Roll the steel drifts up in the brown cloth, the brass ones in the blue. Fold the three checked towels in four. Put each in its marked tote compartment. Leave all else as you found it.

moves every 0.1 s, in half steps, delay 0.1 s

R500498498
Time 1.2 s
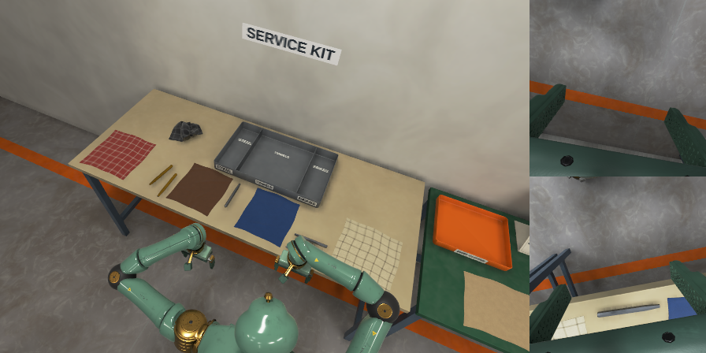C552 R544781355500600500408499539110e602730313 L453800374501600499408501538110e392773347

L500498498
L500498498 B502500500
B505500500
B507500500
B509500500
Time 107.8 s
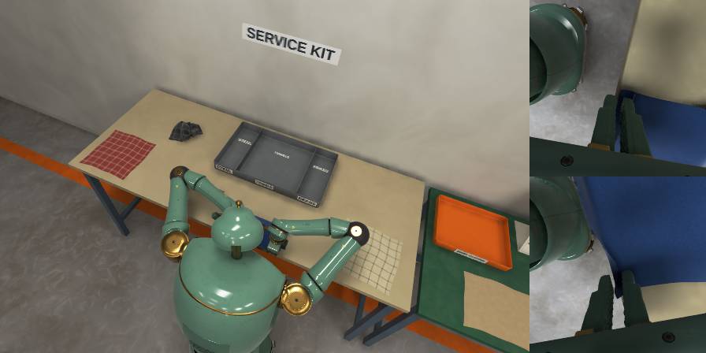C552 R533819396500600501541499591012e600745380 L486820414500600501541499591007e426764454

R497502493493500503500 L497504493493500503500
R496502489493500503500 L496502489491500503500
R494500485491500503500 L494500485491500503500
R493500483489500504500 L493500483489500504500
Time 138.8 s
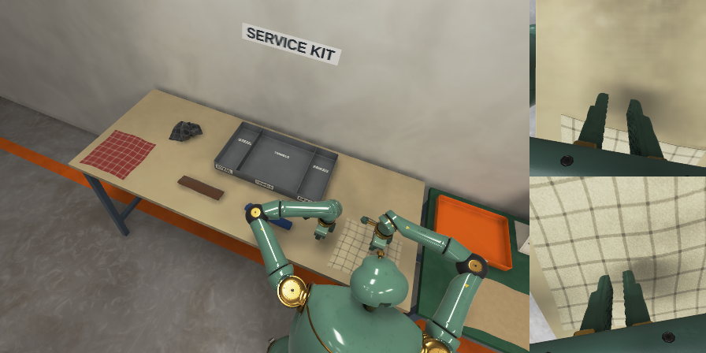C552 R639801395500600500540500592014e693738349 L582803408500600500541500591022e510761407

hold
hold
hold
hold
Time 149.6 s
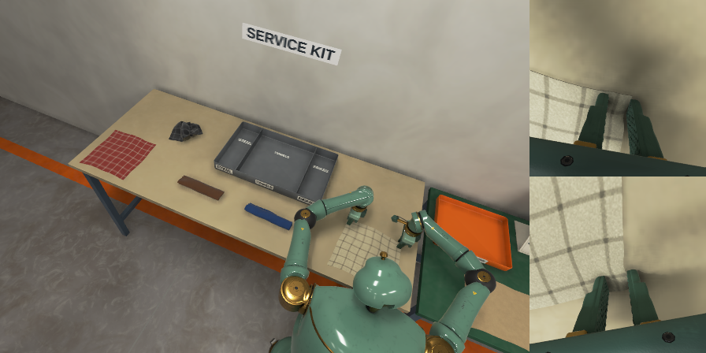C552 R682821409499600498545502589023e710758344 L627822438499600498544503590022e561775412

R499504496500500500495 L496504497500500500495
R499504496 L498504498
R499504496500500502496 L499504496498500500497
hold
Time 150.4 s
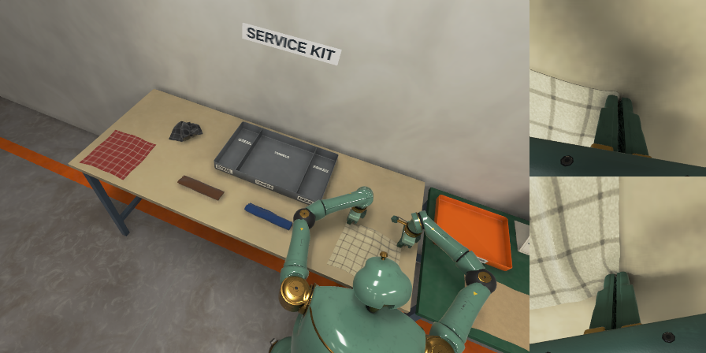C552 R681821408499600498545502589002e710758344 L626822437499600498544503590003e560775412

L499504496
hold
hold
R499500496 L498498498
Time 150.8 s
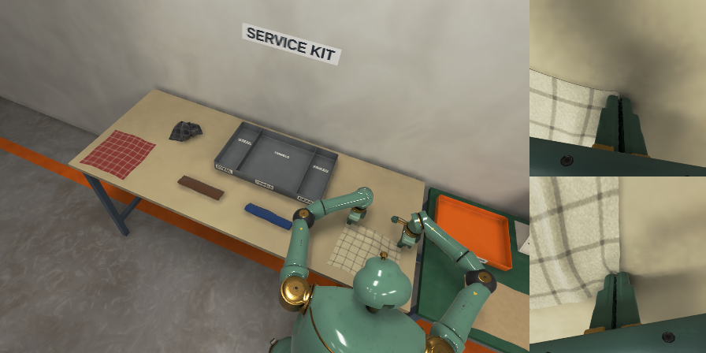C552 R681821408499600498545503589002e710758344 L626822437499600498544503590002e559775413

R499494496 L498494498
R501488496 L498488498
R501486496502500500500 L498484498502500500500
R498486498 L498484498
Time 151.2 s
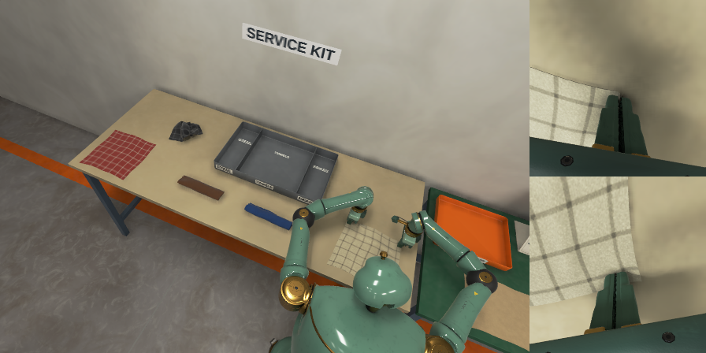C552 R681819408499600498545503589001e711757344 L626820437499600498544503590002e559774413

R498488498 L498488498
R498492498 L500492498
hold
hold
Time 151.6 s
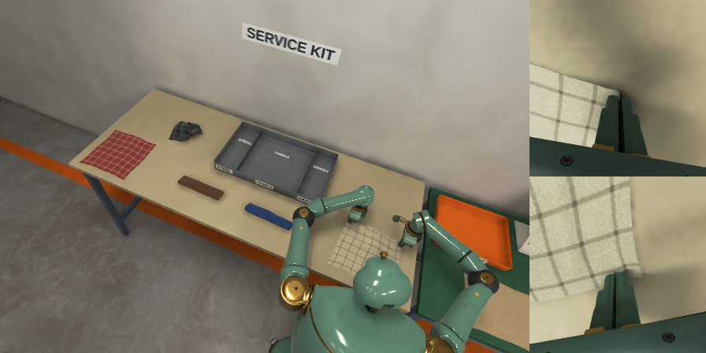C552 R681817407499600498545502589001e711756343 L626818436499600498544502590002e559773413

hold
R498502502500500498516
R497504504500500498532
R497504504
R498504502500500500517
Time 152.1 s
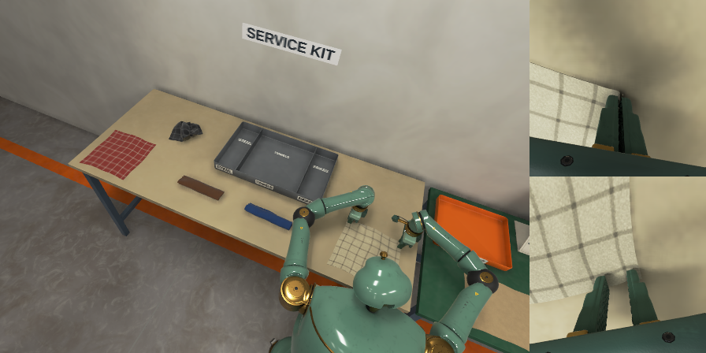C552 R680818408500600498545502589033e710756344 L626818436499600498544502590002e559772413

R498504502
R496504501
R498506502
R498508500
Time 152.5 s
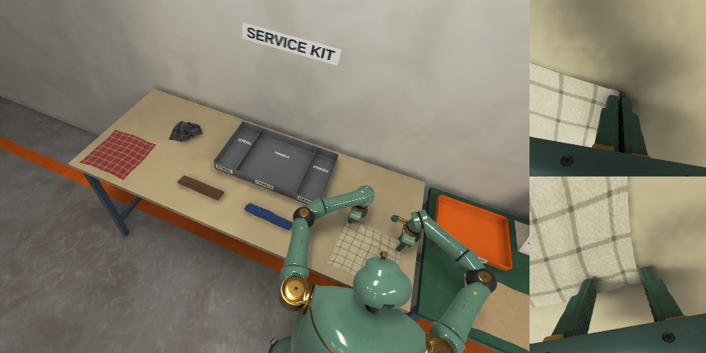C552 R680819408500600498545502589050e710757344 L626818436499600498544502590002e559772413

R500510500
R500510498502500500495
R498506498
R499504496500500500495
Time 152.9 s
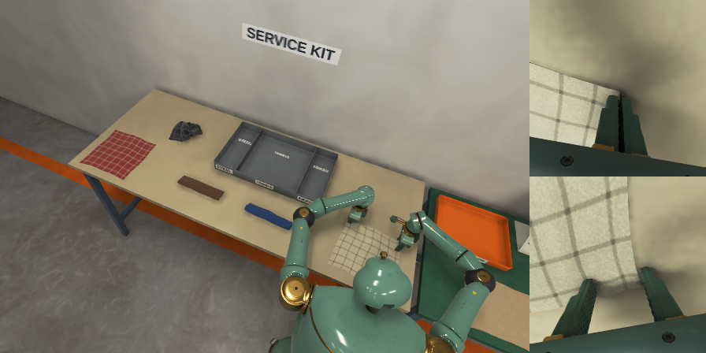C552 R680821409499600499545502589047e710758344 L626818436499600498544502590002e559772413

hold
R499504496500500500494
hold
R499504496500500500496
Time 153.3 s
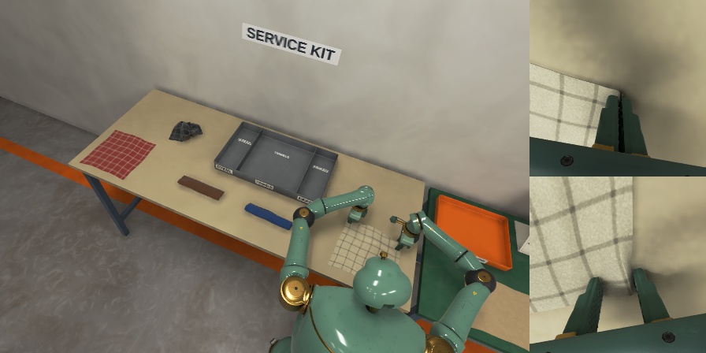C552 R680821408499600498545502589035e710758344 L626818436499600498544502590002e559773413

R499504496
R499504496500500500496
R499504496
R499504496500500500495
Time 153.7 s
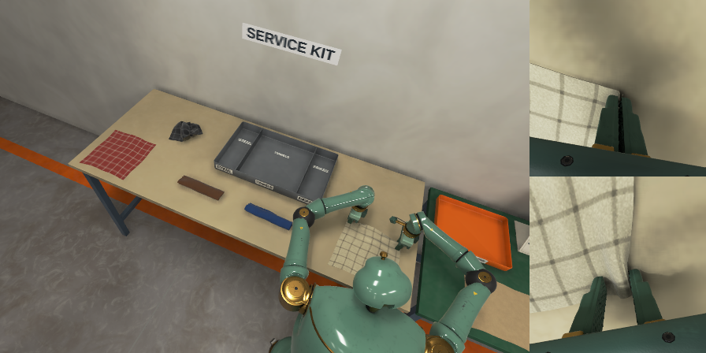C552 R679821408499600498545502589027e710758344 L626818436499600498544502590002e559773413

hold
R499504496500500500496
R499504494
R499504494500500500496
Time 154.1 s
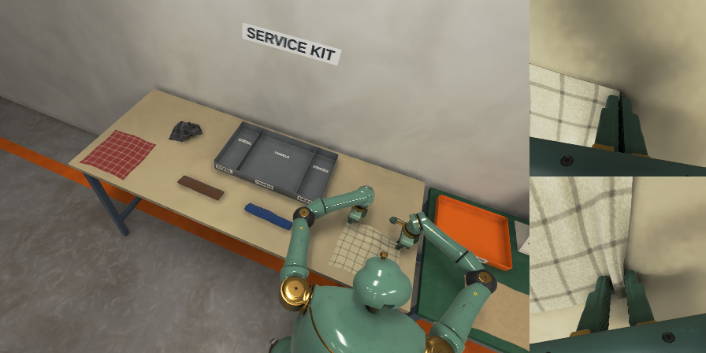C552 R679821407499600498545502589018e711758344 L626818436499600498544502590002e559773413

hold
R499504496500500500496
hold
R499504496500500500496
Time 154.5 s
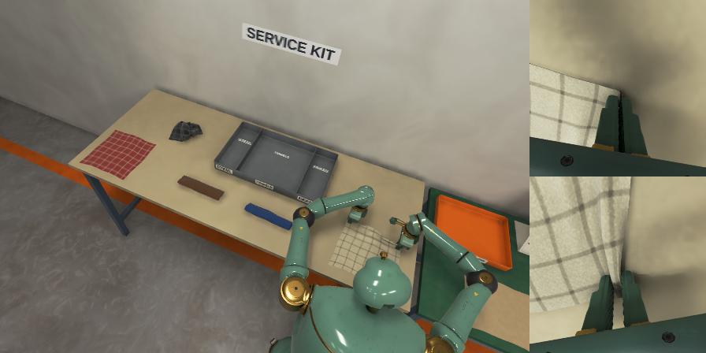C552 R679821406499600499545502589011e711758343 L626818436499600498544502590002e559772413

R499504494
R499504494500500500495
R499504494500500500495
hold
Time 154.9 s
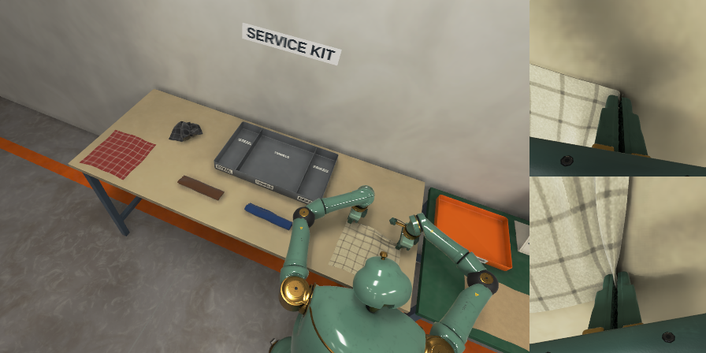C552 R679821406499600499545501589003e711758343 L626818436499600498544502590002e559772413

hold
hold
R497482493500500500500 L497484493502500498500
R495460491502500498500 L494468489505502497500
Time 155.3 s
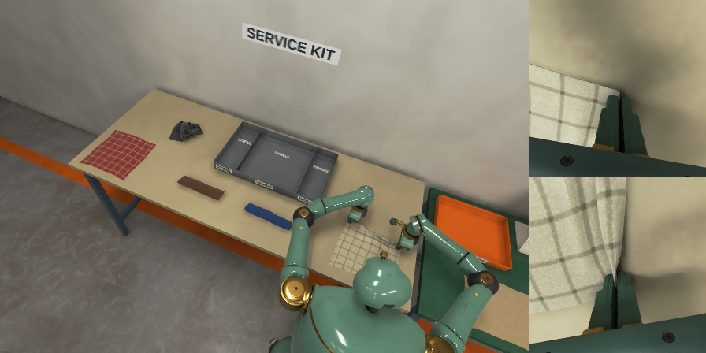C552 R678821406499600499545501589003e712758343 L626818436499600498544502590002e559772413

R492452487504500499500 L492462485505502497500
R490460484504500499500 L491468482
R492466485 L491472480502500500500
R491466482502500498500 L489470480504502499500
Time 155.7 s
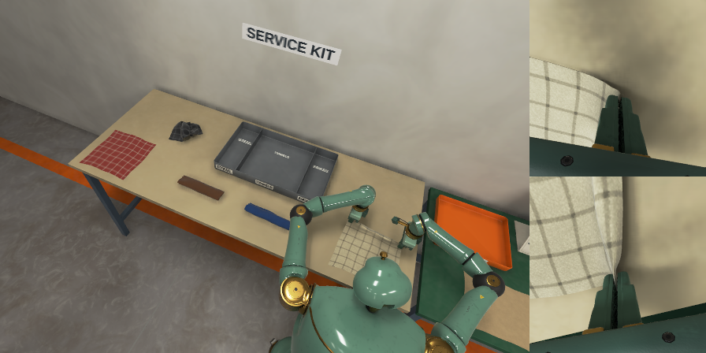C552 R677812403501600502545498589003e712753340 L624811433501600501545499589002e555768413

R486468475502500498500 L486470473504502499500
R484470471504500499500 L483470469504500499500
R485472469 L481470467
R483472467502500498500 L481470465502500498500
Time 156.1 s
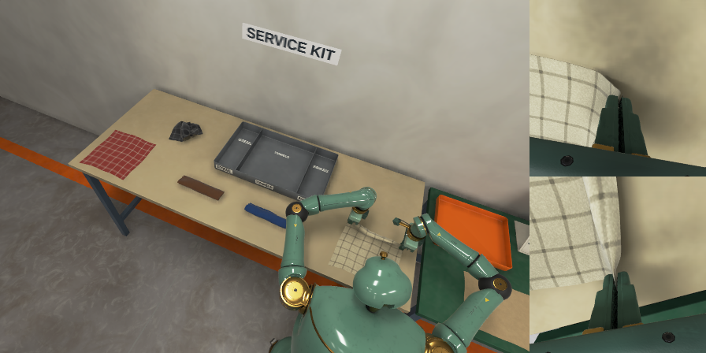C552 R674805398502600505545495589003e714749337 L621804427502600505545495589002e550764413

R481478465502500498500 L478476460502500498500
R480482462504500499500 L476482458502500498500e476486498
R480486460 L477484456502500500500e476490498
R480488460502500498500 L477486456504500501500
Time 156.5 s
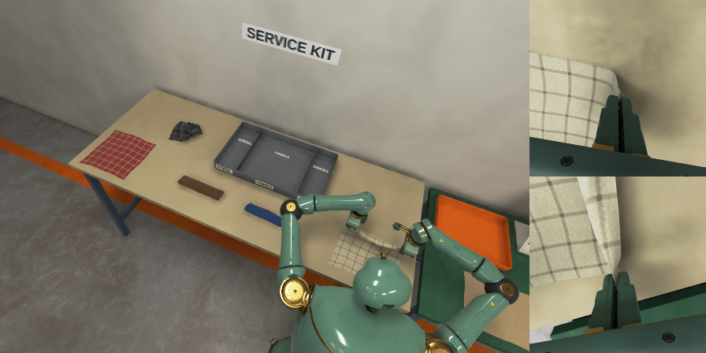C552 R670801390503600508545492589003e716746333 L616800419503600507545492589002e544759413

R476492458502500498500 L475492454504500499500
R475498455504500499500 L473498451
R477502456 L474502449502500498500
R477504456502500500500 L474504449504500499500
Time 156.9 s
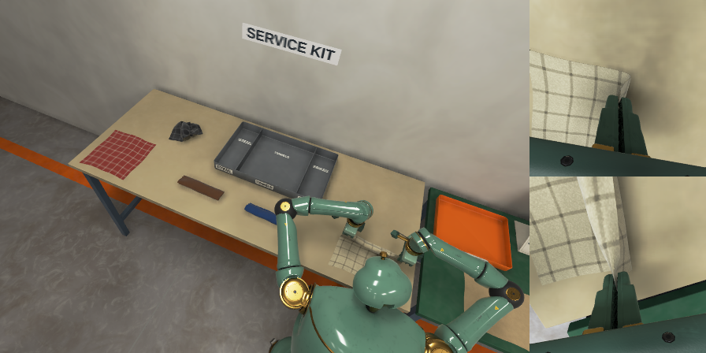C552 R665800381504599511545489589003e717745329 L610798408504599510545490589002e538757412

R478508458502500498500 L475510454
R480514462502500498500 L476516458502500498500
R479518464502500498500 L478518460502500498500
R481518465504500499500 L480520460502502498500
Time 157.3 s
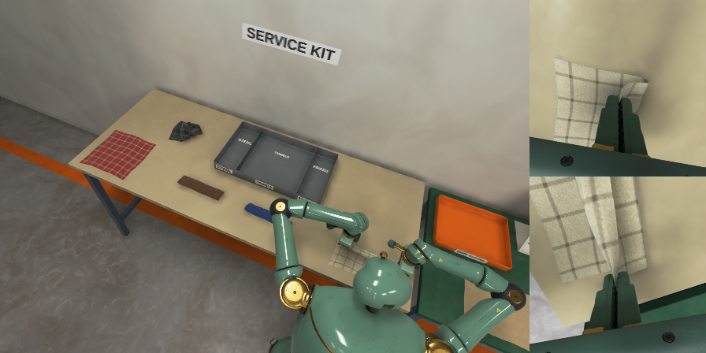C552 R660802372505599513545486588003e718746328 L605801399505599513544486589002e533756411

R483520467 L481522465502502498500
R486524473502500500500 L484526471504500501500
R487526478502500498500 L486530473504500501500
R488528476502500498500 L486532473502500498500
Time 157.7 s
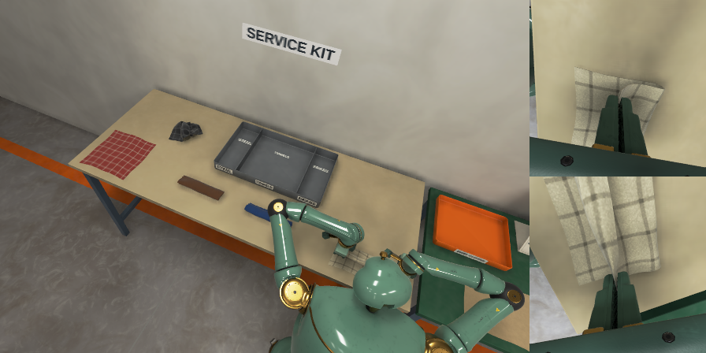C552 R657807366506599515545484588003e719747328 L601807392506599515545484588002e531757411

R487534478504500499500 L488536476502500498500
R489536480 L489540480504500499500e503530507
R494524487502500500500 L494526487
hold
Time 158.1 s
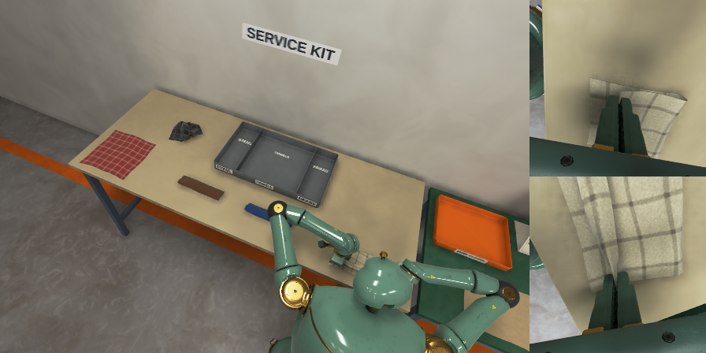C552 R654815362507598517545481587003e719751331 L599815387507598518545481587002e531761412

hold
hold
L500500500
hold
L500500500
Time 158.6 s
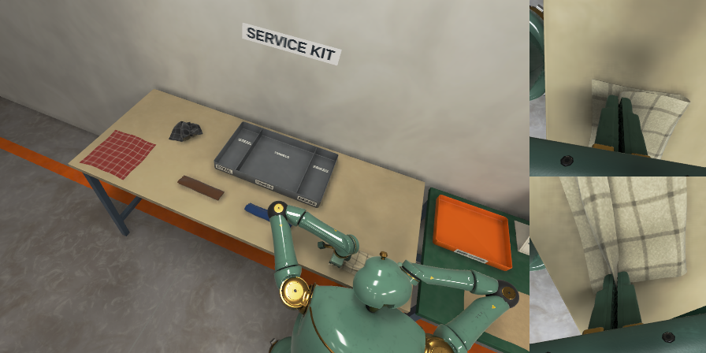C552 R654815362507598518545481587003e719751331 L599815387507598518545481587002e532762412

L500502502
hold
hold
hold
R506502511502500498500 L502506502502500498500
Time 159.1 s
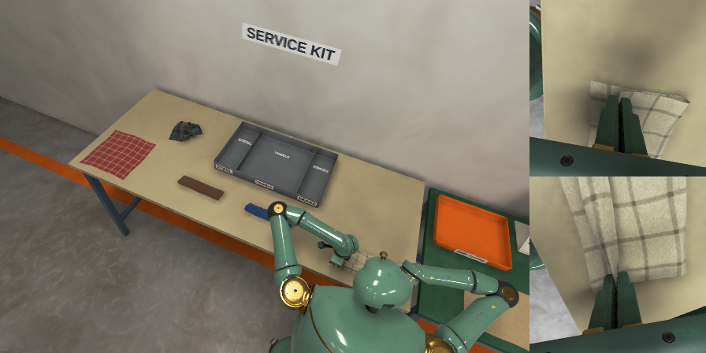C552 R654815362507598518545481587003e719751331 L599815387507598518545481587002e531763412

R511504520 L503512505
R508510513502500498500 L501514504502500498500
R504514503 L500514500
R500516498 L500512498
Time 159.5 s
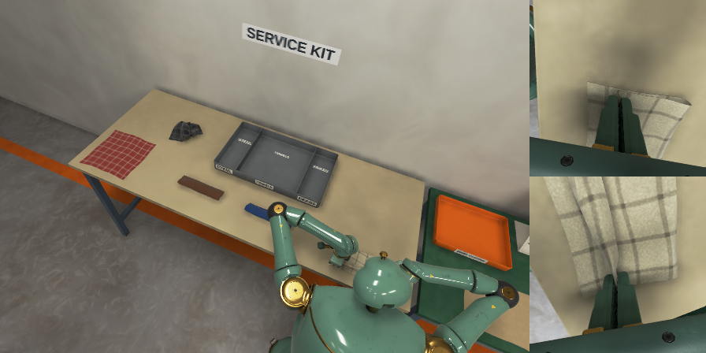C552 R656816365508598519544480587003e719752331 L599818388508598519544480587002e531765413

R498516498500500500507 L500512498500500500510
R498510498498500502500 L498510498496500501508
R498502498493500503510 L498504498493500503508
R499498496491500505500 L499498496491500503500
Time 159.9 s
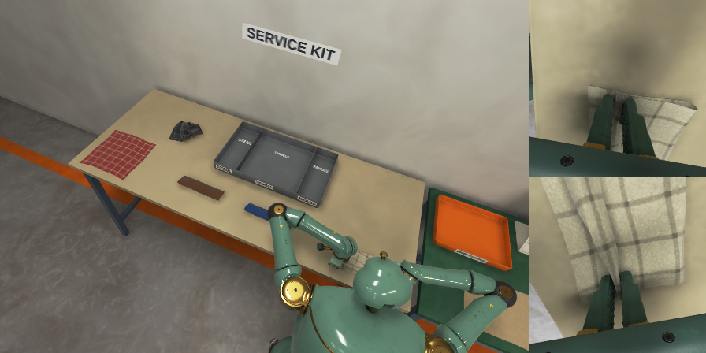C552 R656819365508598518545480587010e719754332 L599820388507598518544481587010e531767413

R499500496491500505500 L499498496491500503500
hold
hold
hold
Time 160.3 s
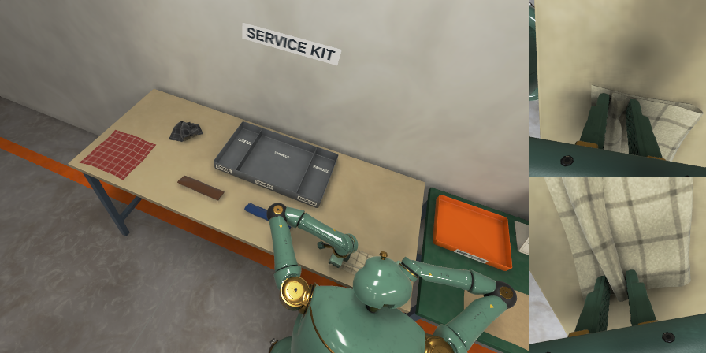C552 R656820364505599513545486588020e720755332 L599820388506599513545486588020e531767413

hold
hold
R497498495496500501511 L497500493498500502510
R496498489493500503521 L496498489493500503521
R494498489491500503500 L494498489491500505500
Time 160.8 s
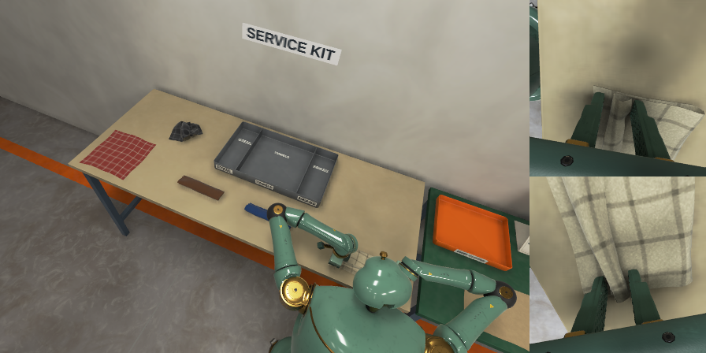C552 R655819364504599511545488588039e719755332 L598820387505599511545488589041e531767413

R494498489491500503511 L493498491491500505510
R494498489491500503500 L494498489491500503500
R496498487491500503510 L496498489491500503511
R496498489491500503500 L496498489491500505500
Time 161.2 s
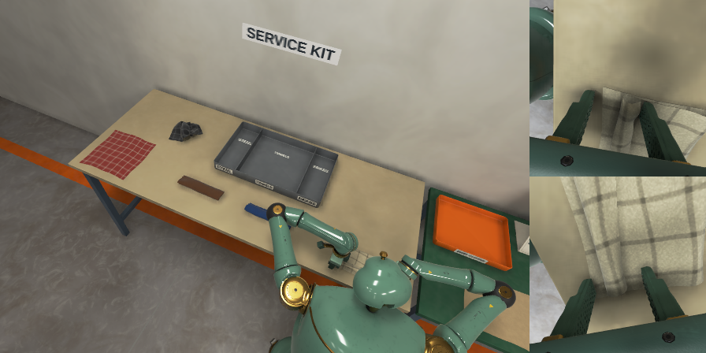C552 R654819361502600505545495589062e719755332 L597820385502600505545495589062e531767413

R496498489491500503500 L494498489491500503500
R495498493 L495498493496500501500
L499498496
R500498500500500502500
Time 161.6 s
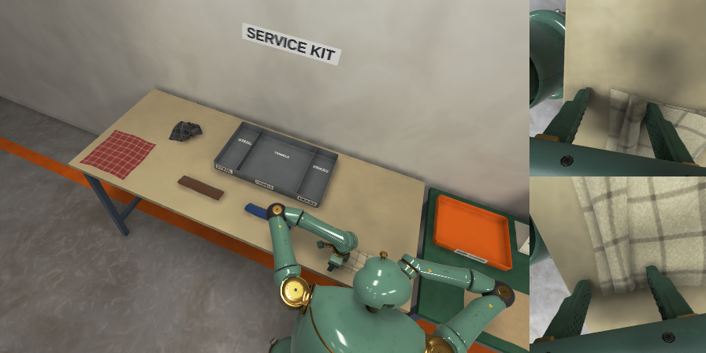C552 R653819360500600500545500589062e719756333 L596820383500600500545500589062e530767413

hold
hold
R500490500498500500497 L499492504496500501497
R500482500494500501494 L503484507491500503494
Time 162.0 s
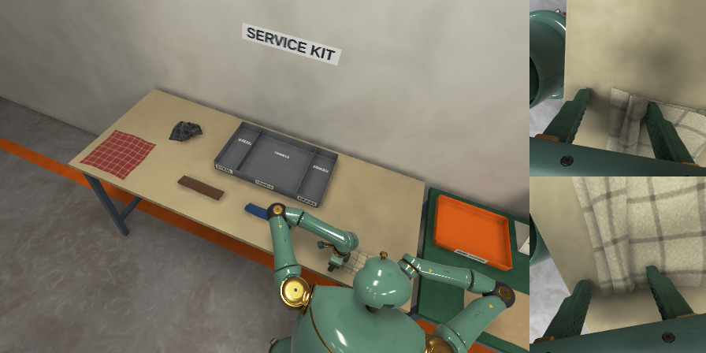C552 R653819360500600500545501589061e720756332 L597820383500600500545500589060e531767413

R500480500491500503500 L503480507491500503500
R500480500491500505486 L503482507491500503485
R500488500489500504500 L503490507491500505500
R500496500489500504486 L503496505489500504486
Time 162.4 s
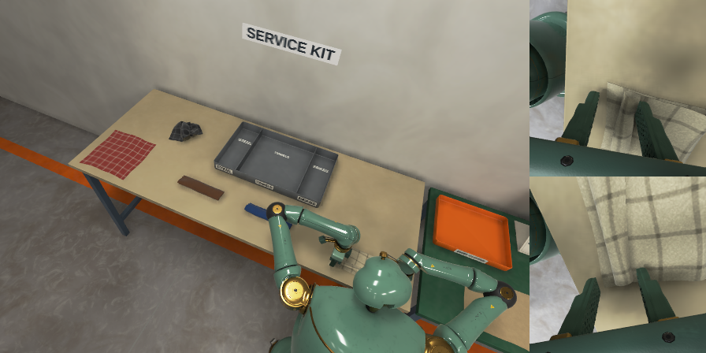C552 R654814360497600493545507589042e719755332 L597816385498600493545507589041e530765412

R500500500489500504500 L503500505489500504500
R500498498489500504485 L501500504489500504486
R500498498489500504500 L502500502489500504500
R500502500489500504500 L504500503489500504500
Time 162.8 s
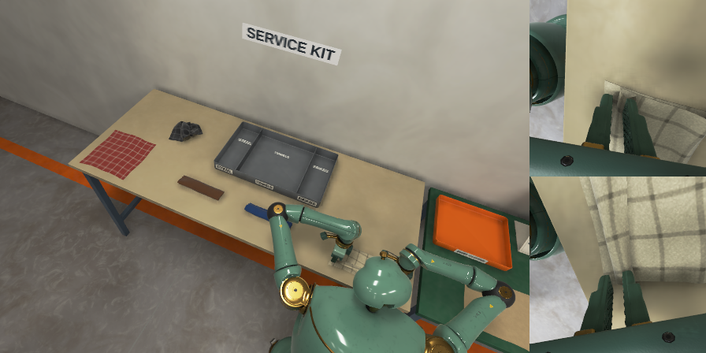C552 R654814360494599485545516588013e719756332 L598816386494599485545517588013e531765413

R500510498 L502508500
R500518498 L500516500
R500520498 L498518500500500500500
R498518498 L498516498
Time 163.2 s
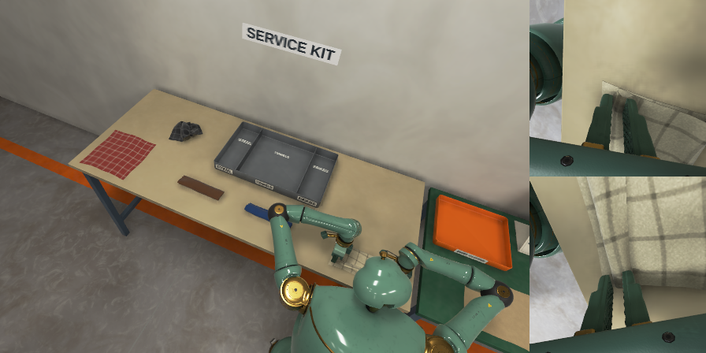C552 R654817360492598481544521587013e719757333 L598818386492598481544521587013e532767413

R495512491498500500500 L496510489
R493504483 L493504483500500500500
R489500480498500502500 L489500480
R489498480498500502500 L489500480498500502500
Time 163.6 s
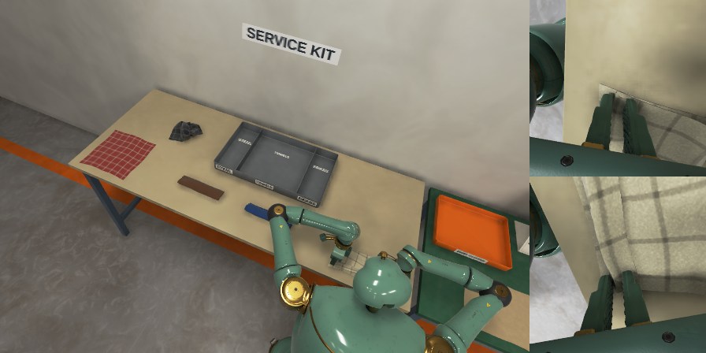C552 R653819358492598480544521587013e719759334 L597820384492598481544521587013e532769413

R491498478496500501500 L489500480
R491500478 L491498478
R489500478498500502500 L491500478498500500500
R489500480498500502500 L489500480
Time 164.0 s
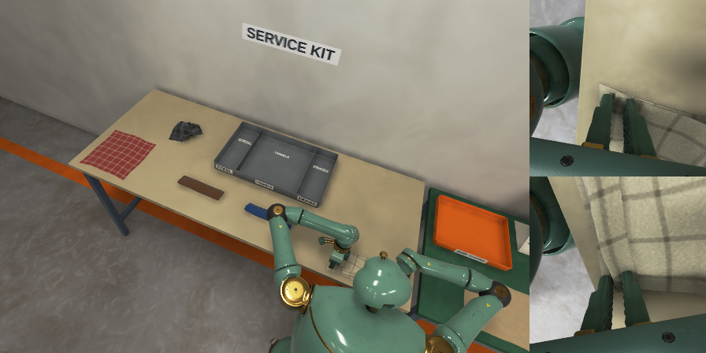C552 R651819353491597478544524587013e720760334 L595820380492598480544522587013e531768413

R489500480496500501500 L489500480498500502500e496508499
R489500480 L489500480
R491500480498500502500 L489500478
R491498480498500502500 L491498480498500500500
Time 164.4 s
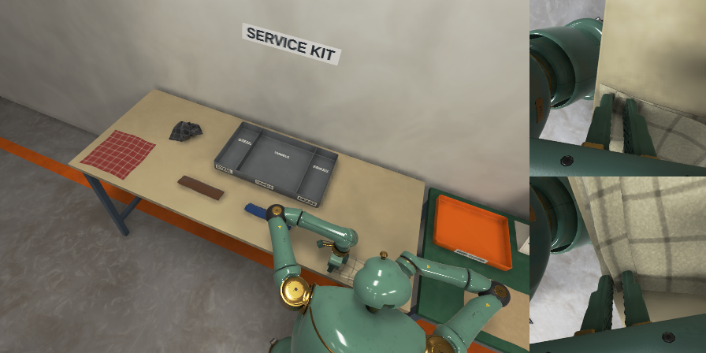C552 R648819349490597476544526586013e719760334 L593820376491597478544523587013e530769413

R494488489 L496488489500500500500
R498478500502500498500 L498478498502500498500
R501472504504500499500 L500472500504500499500
R501474504504500499500 L500474500504500499500
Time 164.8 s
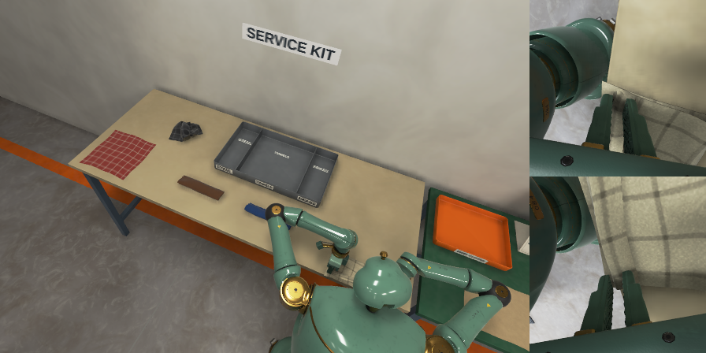C552 R648816348491597476544525586013e719760334 L592817374492597479544522587013e529767412

R502484502 L502484500
R500494500 L500494500
hold
hold
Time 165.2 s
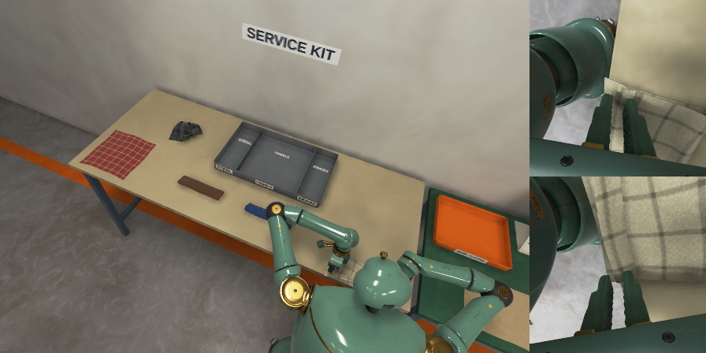C552 R648814348491597478544524586013e719757333 L592814374492598481544521587013e529764412

R506504511511500496509 L508504511509500495508
R512508524522500491517 L515508523517500493517
R516510529526500490500 L516510527522500491500
R514510527524500490500 L516510527521500493500
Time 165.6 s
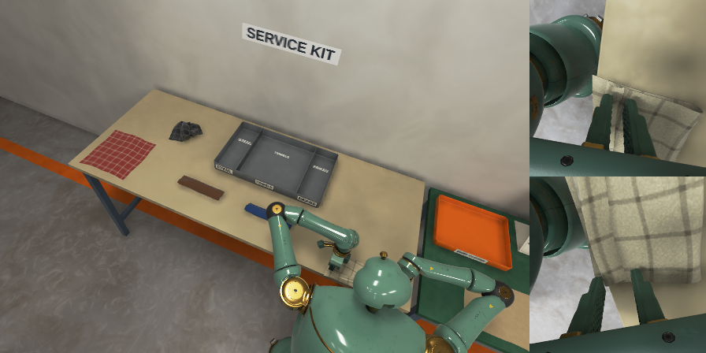C552 R650815352495599488545513588030e719756333 L594816377496599489545512589013e530764412

R508512515515500494500 L510512516513500496500
R503514505 L503514505
R502516500 L500516500
R500516498 L500516500
